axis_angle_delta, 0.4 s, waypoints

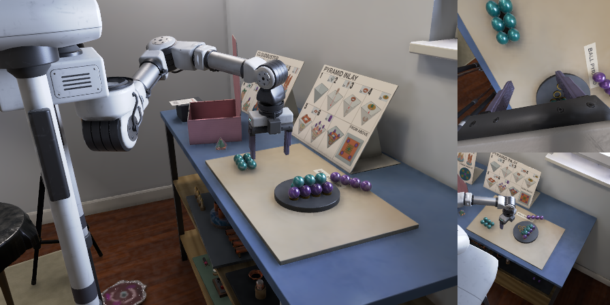R 651 -2 106, 3 13 -99, 98 -20 0, 86. Base. Camera 159 -940 541, 34 86 -38, 92 -39 -6

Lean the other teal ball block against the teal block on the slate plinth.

position: -2.7 8.5 -3.2; rotation: 0.98 -0.21 -0.02 19.5
base: 0.0 0.0 0.0
